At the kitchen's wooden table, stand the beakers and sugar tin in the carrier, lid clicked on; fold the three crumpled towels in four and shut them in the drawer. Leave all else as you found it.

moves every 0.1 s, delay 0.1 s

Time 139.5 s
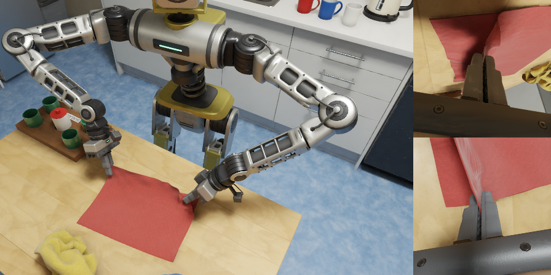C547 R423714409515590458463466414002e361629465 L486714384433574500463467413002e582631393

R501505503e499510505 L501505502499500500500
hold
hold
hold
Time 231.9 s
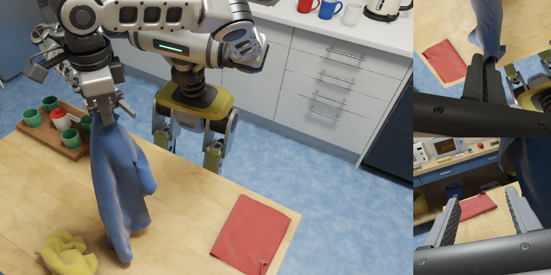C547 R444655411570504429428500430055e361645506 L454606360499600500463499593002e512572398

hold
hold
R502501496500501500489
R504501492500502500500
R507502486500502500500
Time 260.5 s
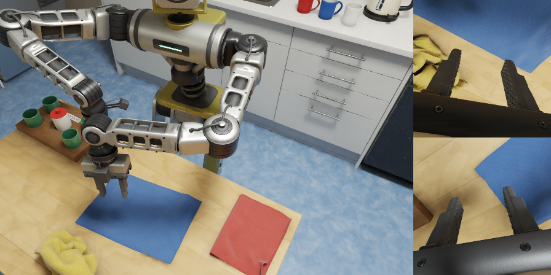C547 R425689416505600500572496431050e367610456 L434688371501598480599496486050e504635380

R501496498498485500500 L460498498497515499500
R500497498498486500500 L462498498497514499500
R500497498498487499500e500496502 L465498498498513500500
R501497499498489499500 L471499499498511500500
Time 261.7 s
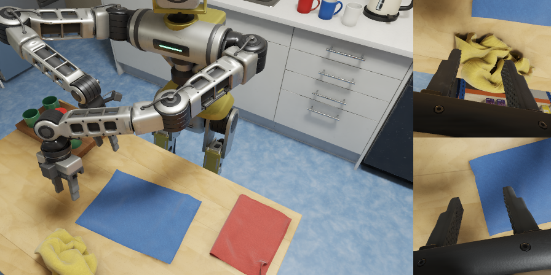C547 R425686414507600497592493461050e367608457 L407686370496597475588492454050e480631395

hold
R500501500
R500505500e500505500 L500504500e500504500
R500512500e500512500 L500512500e500512500
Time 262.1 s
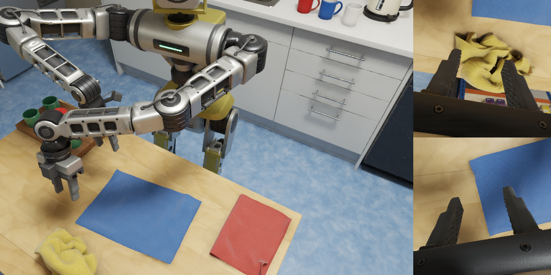C547 R425687414507600497592493461050e367609457 L407687370496597475588492454050e480631395

R500519500e500519501 L500519500e500519500
R500524500e500523500 L500524500e500523500
R500528500e500526499 L500528500e500526501
R500526500e500524499 L500526500e500524501
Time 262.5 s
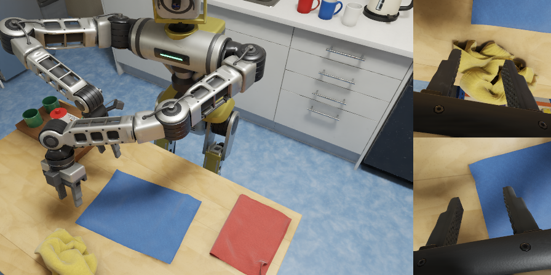C547 R425696414507600497592493461050e367616457 L407696370496597475588492454050e480638395

R500521500e500521500 L500521500e500521500
R500520500e500520501 L500520500e500520500
R500521500e500522501 L500522500e500522500
R500520500e499522501 L500521500e500522500
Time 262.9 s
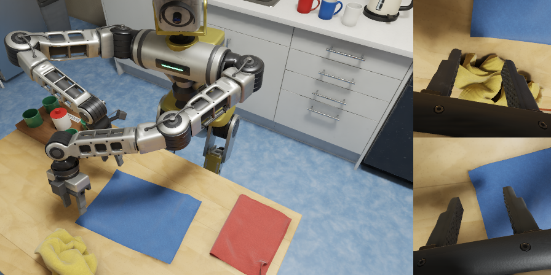C547 R425706414507600497592493461050e367626456 L407706370496597475588492454050e480648395

R500515500e499518502 L500515501e501519499
R500508500 L500508501
L500502500
hold
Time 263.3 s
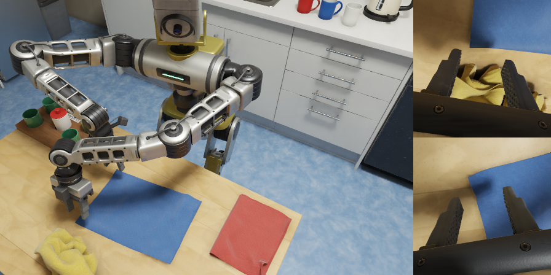C547 R425711414507600497592493461050e367633457 L407711370496597475588492454050e480656395

hold
hold
R500506500 L500505500
R501512500 L500511500501500500500
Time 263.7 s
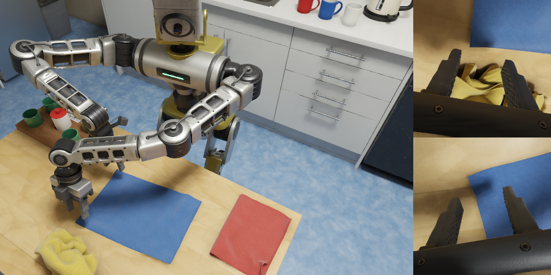C547 R425711414507600497592493461050e367633457 L407711370496597475588492454050e480656395

R501516500500501499500 L499515499
R501517500 L499517499
R500516500 L499515500
R500513500 L500512500
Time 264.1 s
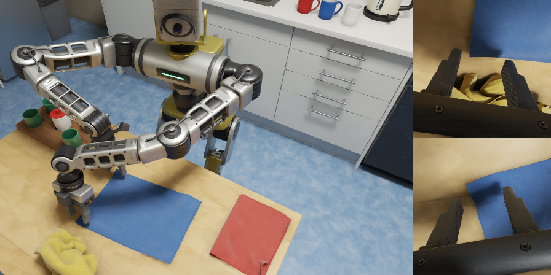C547 R426718414508600497591492460050e367637455 L406718370496597476588492454050e480659396

R500508500 L500507499
hold
hold
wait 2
R501502500 L500501500
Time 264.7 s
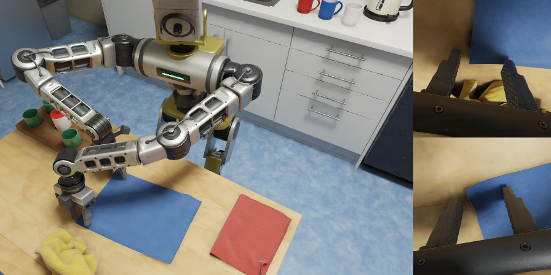C547 R426721414507600497591492460050e367639454 L406720370496597476588492454050e479660397

R501503500 L500502500
R500503500 L500502500
R500503500
R500503500 L500502500
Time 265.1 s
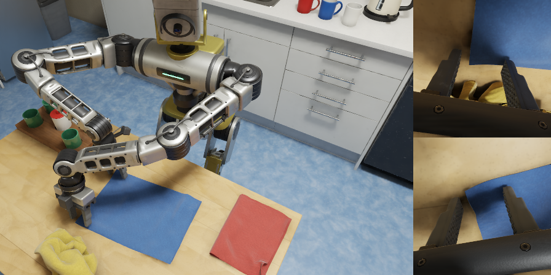C547 R426722414507600497591492460050e367639454 L406721370496597476588492454050e479661397

R500503500
R500502500 L500502499
R501502500500500500494 L501501499500500500494
R502502499 L502501499
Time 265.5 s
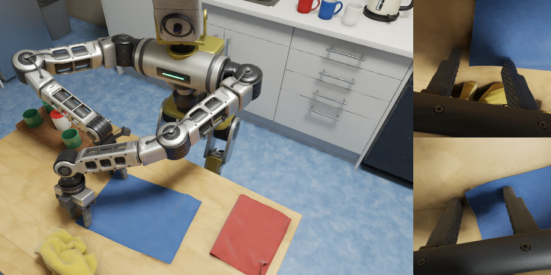C547 R426723414507600497591492460050e367640454 L406722370496597476588492454050e479661397

R504502498500500500494 L503500498500500500494
R505502498 L503500498
R505501498499500499493 L503500498500500500493
R505501498 L503500498
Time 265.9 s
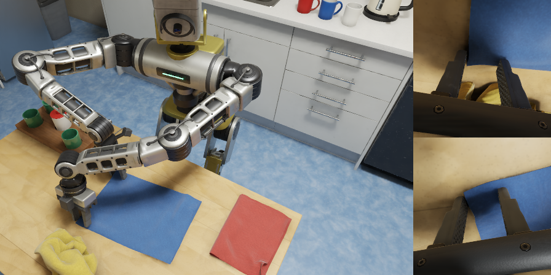C547 R427723414506600497591493460039e368640452 L407722369496597476588492454038e480661396

R505501498500500499491 L504500498500500500494
R505502498 L504501498
R504502498500500500494 L503502498500500500494
R504502498 L502502499
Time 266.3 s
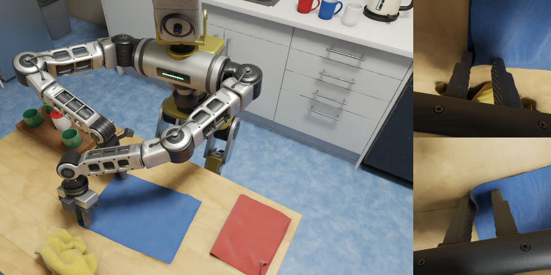C547 R429723413507600497591492460023e369640451 L409722368496597476588492454025e482661395

R503502499500500499493 L503501498500500500492
R503502499 L504501498
R503503499500500500495 L504502498500500500497
R504503499 L503502498
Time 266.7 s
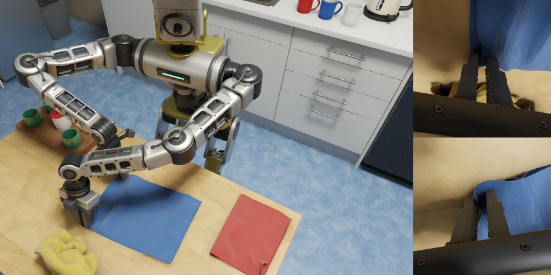C547 R430723412508600496591491460008e370640450 L410722367496597475588492454007e484661393

R503504500 L503503497
R503503501 L504503497
R503503501
R502503501501499500495
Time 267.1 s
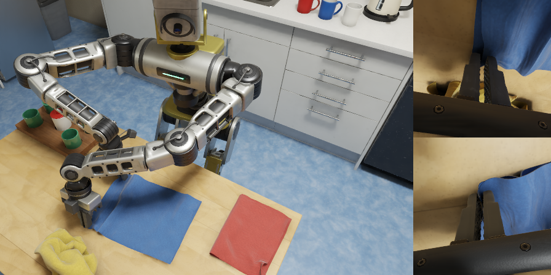C547 R431723412507600496591492460006e370640449 L411722367495597475588492453007e485662392

L501503499
R500503501501500500500
hold
hold
R501499501 L502499498
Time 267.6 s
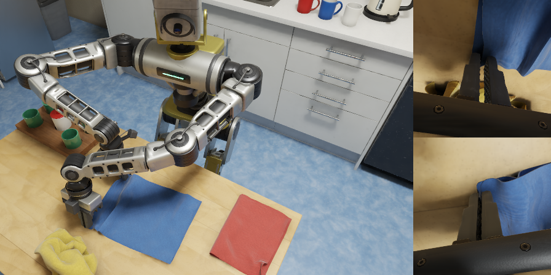C547 R432723411507600496591492460002e371640448 L412722367495597476588492454007e485662392

R502494501 L503494498
R503489500 L503489498500499500495
R504485499 L503485499
R504484498 L504484498
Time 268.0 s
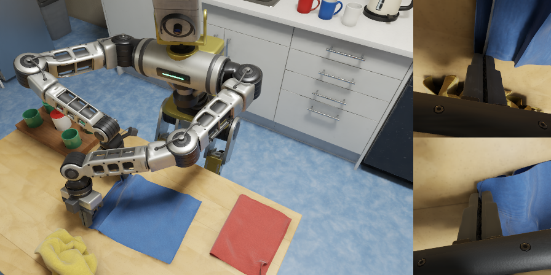C547 R433718411507600497591492460002e371638448 L413718366496597476589492454002e487659390

R504485498501500500500 L504484498
R503487499 L503487499
R502490499 L503490499
R502494500 L502495499
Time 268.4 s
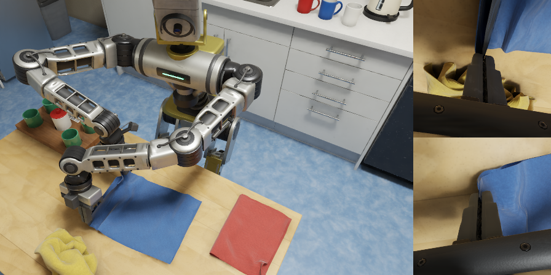C547 R434713411507600498591492460002e372636448 L414713365496597475589492454002e488657389

L500498500
hold
hold
hold
R501498499 L501498499
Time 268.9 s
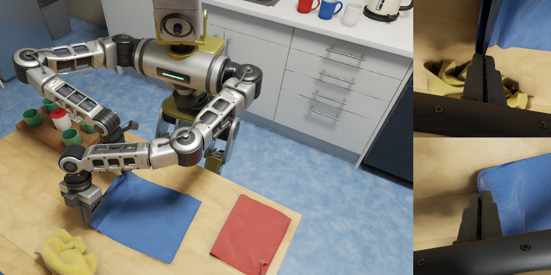C547 R435712411507600498591492460002e372635448 L415711365496597476589492454002e489656388

R503496498 L503495498
R505492498500500501500 L506491498
R507489498 L507489497501500501500
R509487497 L509485496
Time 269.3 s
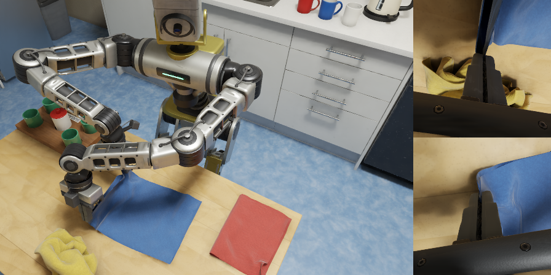C547 R436710410507600498591493460002e373634447 L416709365496597476589492454002e490655387

R510485496 L511483496501499501500
R511482495500500501500 L512481495501499502500
R512481495 L513480495
R513482495501500501500 L514480495500500501500
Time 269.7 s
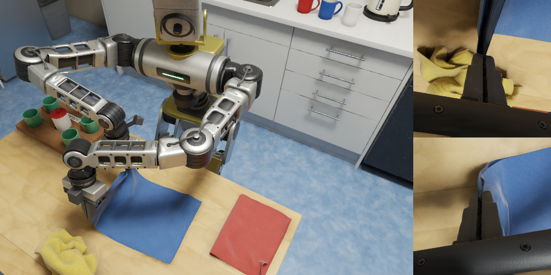C547 R440704408506600498592494460002e376631444 L420702363494597477589495455002e496652383

R514483495501500501500e514487492 L515481494501500501500
R516485494500500501500 L517483493501499502500
R517487493500500501500 L519486493501499502500
R518490493 L520488492501499502500
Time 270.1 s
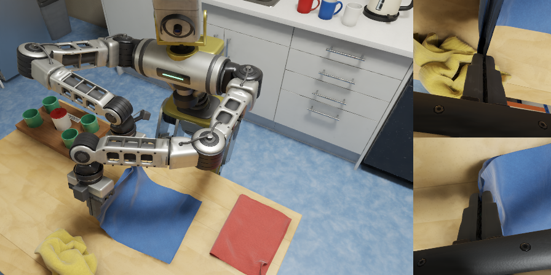C547 R446696406504600498592495460002e382626441 L427694360491597478589498455002e503649379

R520492492500500501500 L521490491
R521493492 L522492491501500502500
R521494492501500501500 L522494491501500502500
R521497492501500501500 L522497491501499502500
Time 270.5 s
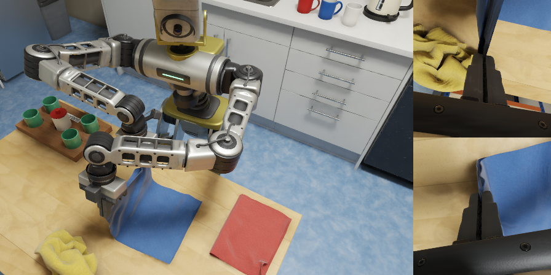C547 R456692402503600499592497460002e392623433 L438689356488597479590501456002e516648375

R521499492 L522500491501499502500
R521502492500500501500 L523503491
R521504492 L523506491501499502500
R521506492500500501500 L522508491
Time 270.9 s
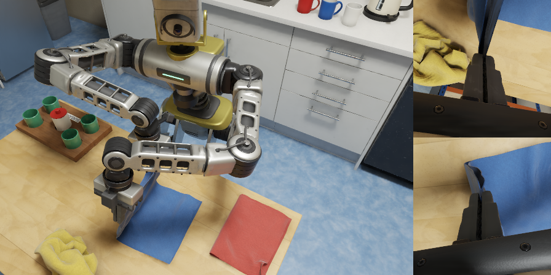C547 R464691399501600500592499460002e399624429 L446689352486597480590504457002e524649374

R521507492500500501500 L522509491501500502500
R520509492500500501500 L521509492501500502500
R519510492500500501500e523503492 L521511492501499502500
R518512493501500501500 L519515492
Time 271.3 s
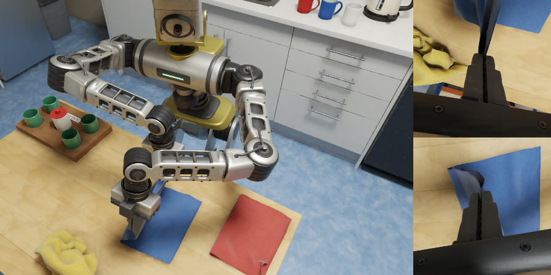C547 R473695395499600500592501460002e409626425 L456692348483597481590507457002e534652373

R517514493 L518517493501499502500
R516516494500500501500 L517518493
R515517494 L516518493501499502500
R514518495500501501500 L515519494501499502500
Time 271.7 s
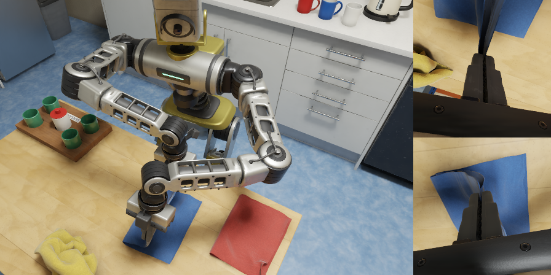C547 R480701392498600501592502461002e418629421 L464699345481597482590510459002e543656374

R514518495500500501500 L515519495501500502500
R512517496501500502500 L513519495501500503500
R510516496501500502500 L510518496501499503500
R508515497 L508516497501499503500
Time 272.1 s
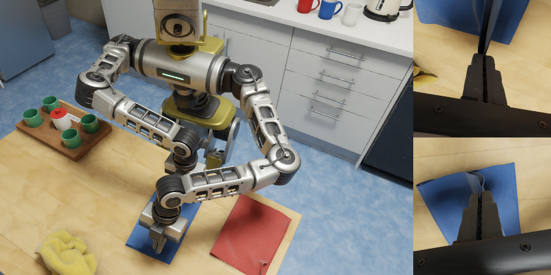C547 R486708389496600502592505460002e426635419 L470708342478596484590514459002e550660376

R505512498500500501500 L507513497501499502500
R504509499 L505510498
R503506499500500501500 L503507499
R501504500 L502504499500500501500
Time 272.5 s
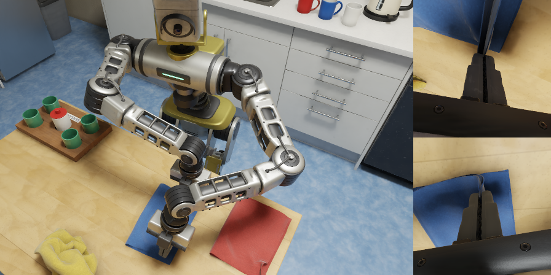C547 R489714388494600503592507460002e431639418 L473714341476596485590517461002e553663378

hold
R500500500
hold
hold
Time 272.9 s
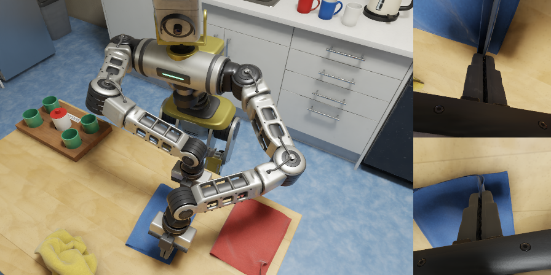C547 R489715388493600503592507460002e431639418 L473715341475596485590517460002e553663378

R500503500 L499502500
R500506499 L499505500
R501508499 L500508500
R501508499 L500509499500499500500
R500508499 L499508499
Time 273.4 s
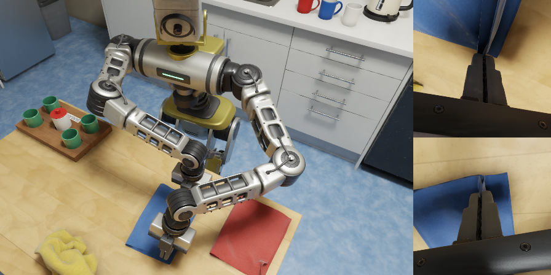C547 R490717388493600503592507460002e432641418 L473717341475596485590517461002e553664378

R500507500 L499507499
L500504499
hold
hold
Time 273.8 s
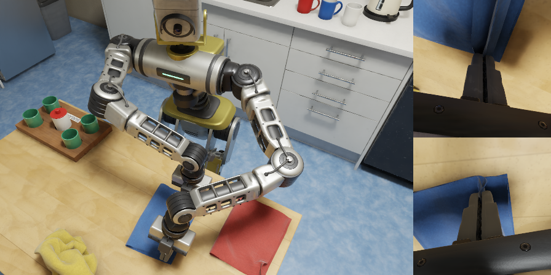C547 R490719387493600502592507460002e432642418 L473719340475596485590517461002e553665378

R500500500 L500501500
hold
R500501500
hold
R500500500
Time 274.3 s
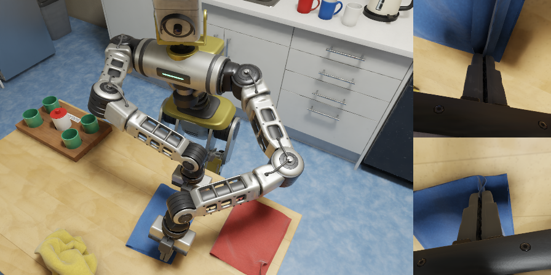C547 R489719387493600503592507460002e432642418 L473719341475596485590517461002e553665378

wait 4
R500501500500500500525 L500501499500500500526
hold
hold
hold
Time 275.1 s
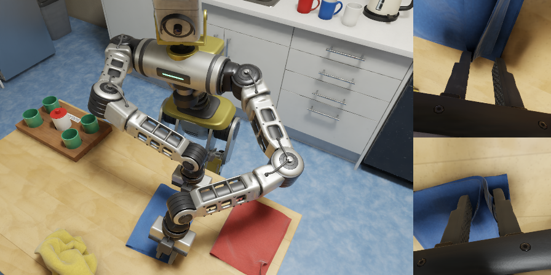C547 R490719387493600503592507460027e432642418 L473720340475596485591517461028e553665378

hold
hold
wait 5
R503502500500500499500 L502500499
R507503499500500498500 L505500498
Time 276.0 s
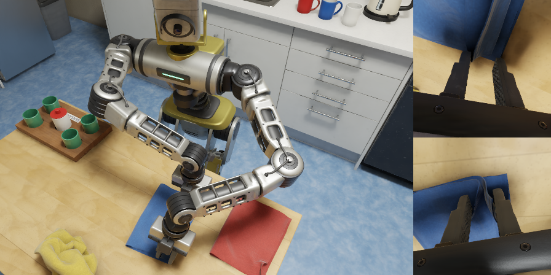C547 R490719387493600503592507460027e432642418 L473720340475596485590517461028e553665378

R510501497499501496500 L508499497
R512497496497501494500 L510498497
R512492497497500493500 L511497496
R511488497498500494500 L512495495499501500500
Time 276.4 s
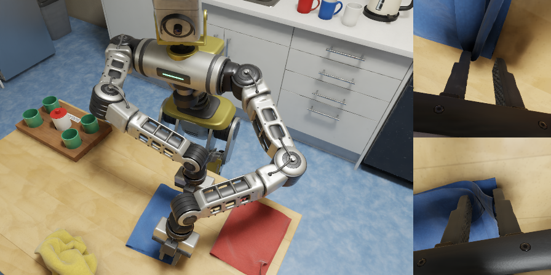C547 R494719386500600500591500460027e432642418 L477719339475596485590517461028e556665379

R507484499498500496500 L512492495499501499500
R504481501499500497500 L510489497499500497500
R500480503499500497500 L507486499499500494500
R497480504 L505484500499500493500
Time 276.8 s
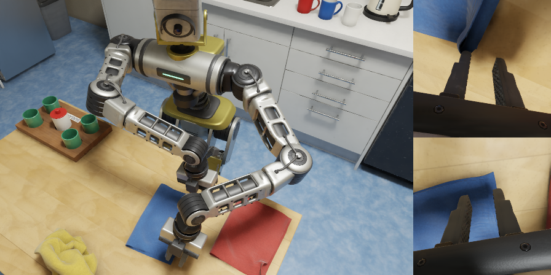C547 R497713386506600498591494460027e431640418 L481716337477596484591515460028e558663379

R493482506 L502483502499500492500
R491484508501500501500 L501482502498500492500
R487485509501500502500 L500482502499500493500
R486486510501500502500 L500482503500500495500
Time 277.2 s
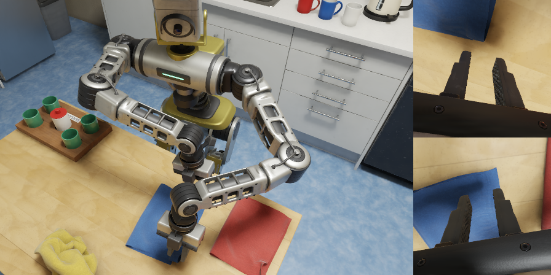C547 R494705388507600497591492460027e426635419 L482708338488597481592504460028e555659378

R485486511501500502500 L498482504
R485486511501500502500 L497482504501500499500
R486487510501500502500 L497482504
R485487510501500502500 L498482503501500500500
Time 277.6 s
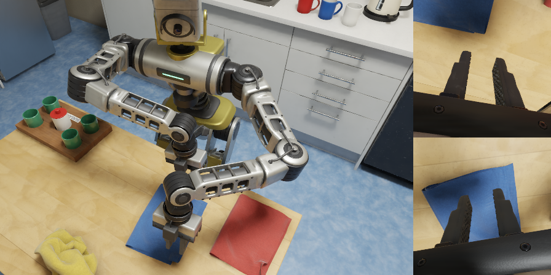C547 R488698393504600498591495460027e420630421 L482700339492598482592500460028e552655376

R486487510501500502500 L498483503501500500500
R487488509501500502500 L498484503
R489490508501500502500 L497486503501500499500
R490491506 L498489503
